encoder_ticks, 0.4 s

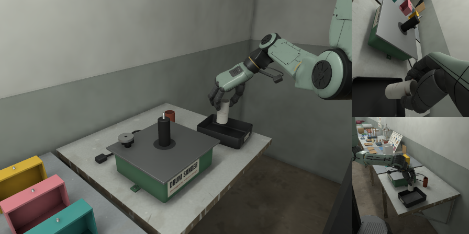R joints 16 -8 105 42 -86 -110, 464 34 55, 38 -1 -93, 5 100 1, 34, tips 19 26 148, 31 81 150, 8 80 149, -13 52 68. Torso joints 825. Base. Camera -268 475 404, 85 -29 -43, -32 -95 0
2229,1952,3239,2522,1074,800,34,19,26,148,31,81,150,8,80,149,-13,52,68,825,0,0,2048

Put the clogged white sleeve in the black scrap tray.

2268,1966,3124,2521,1182,758,20,21,45,145,30,71,147,7,71,147,-13,52,68,825,0,0,2048
